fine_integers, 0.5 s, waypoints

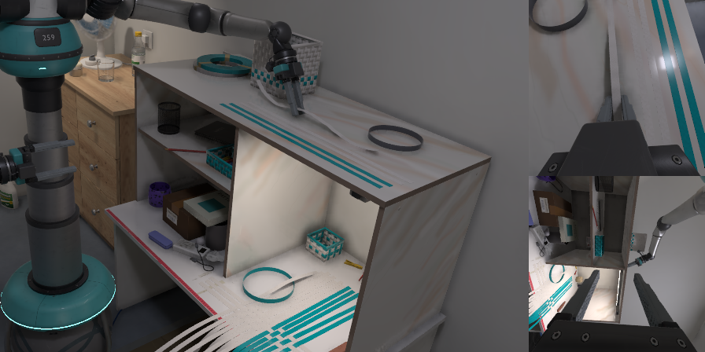R 255 -32 964, 4 100 0, 1 0 100, 64. L 463 563 1063, 50 0 -86, -1 -100 0, 16. Camera 1448 -496 1569, -64 62 -45, 65 75 11
25494,-3166,96363,499,22067,22105,6361,46261,56261,106328,30302,-99,8181,1612

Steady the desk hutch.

25491,-3169,96357,501,22064,22107,6361,46249,56279,105663,30306,-83,8173,1443
